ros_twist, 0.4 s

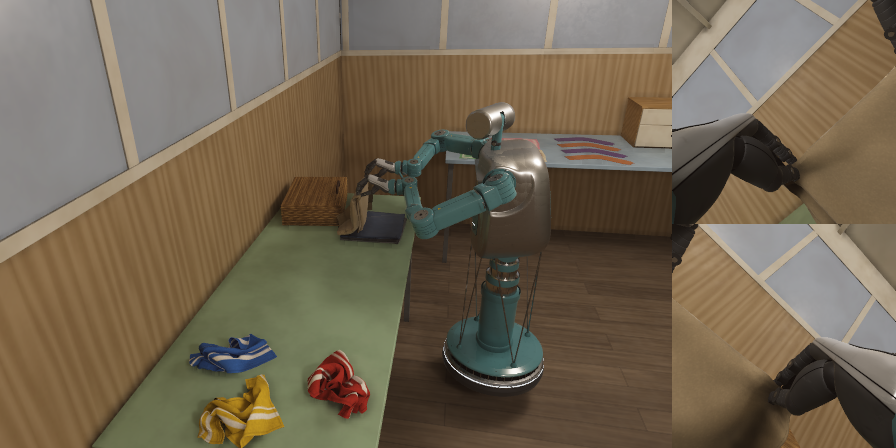R 643 -175 231, 78 1 -63, 63 -1 78, 1, tips 16 34 125, 21 51 126, 4 50 127. L 643 44 231, 77 0 -64, -64 0 -77, 0, tips 15 -34 125, 22 -49 125, 2 -49 124. Base. Camera 292 2035 1040, 20 -88 -43, -98 -21 -3

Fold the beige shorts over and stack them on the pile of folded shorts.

right_twist: {linear: {x: -0.087, y: 0.001, z: -0.078}, angular: {x: 0.00, y: -0.10, z: 0.00}}
right_gripper: {position: 0.000}
right_thumb: {thumb_x: 0.000, thumb_y: 0.000, thumb_z: 0.000}
right_index: {index_x: 0.000, index_y: 0.000, index_z: 0.000}
right_middle: {middle_x: 0.000, middle_y: 0.000, middle_z: 0.000}
left_twist: {linear: {x: -0.085, y: 0.001, z: -0.079}, angular: {x: 0.01, y: -0.12, z: 0.00}}
left_gripper: {position: 0.000}
left_thumb: {thumb_x: 0.000, thumb_y: 0.000, thumb_z: 0.000}
left_index: {index_x: 0.000, index_y: 0.000, index_z: 0.000}
left_middle: {middle_x: 0.000, middle_y: 0.000, middle_z: 0.000}
cmd_vel: {linear: {x: 0.000, y: 0.000}, angular: {z: 0.000}}
